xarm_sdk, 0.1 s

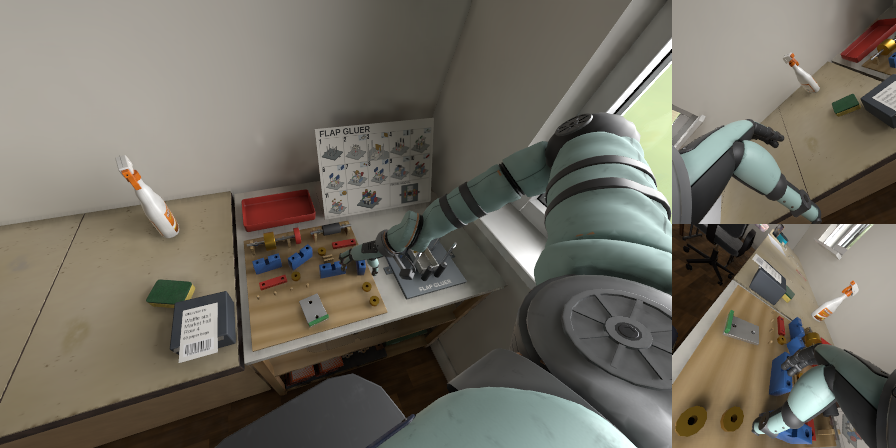R 383 -274 798, 0 0 -100, 63 78 0, 68, tips 13 -1 104, 18 79 105, 4 80 105. L 338 395 1030, -1 0 -100, -100 0 1, 81, tips 13 10 103, 18 -89 104, 3 -90 105. Base. Head -27 44. Camera 118 -38 1385, 56 -33 -76, -46 -89 5
right.set_servo_cartesian([382.9, -274.5, 798.5, 180.0, 0.0, 141.1])
right.set_gripper_position(717)
right.move_thumb(12.9, -1.1, 104.5)
right.move_index(18.0, 79.2, 105.3)
right.move_middle(3.5, 79.6, 105.2)
left.set_servo_cartesian([338.0, 394.9, 1030.4, 179.7, 0.0, -89.8])
left.set_gripper_position(850)
left.move_thumb(12.8, 10.4, 103.3)
left.move_index(17.8, -89.1, 104.2)
left.move_middle(3.5, -89.6, 105.2)
base.move(0.0, 0.0, 0.0)
head.move(-27.4, 44.2)

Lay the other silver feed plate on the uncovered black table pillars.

right.set_servo_cartesian([375.6, -218.3, 787.9, 179.7, -0.1, 156.2])
right.set_gripper_position(716)
right.move_thumb(13.0, -0.8, 104.5)
right.move_index(18.0, 79.5, 105.3)
right.move_middle(3.5, 79.4, 105.2)
left.set_servo_cartesian([338.2, 395.0, 1030.2, 179.7, -0.1, -89.8])
base.move(0.1, 0.0, 0.0)
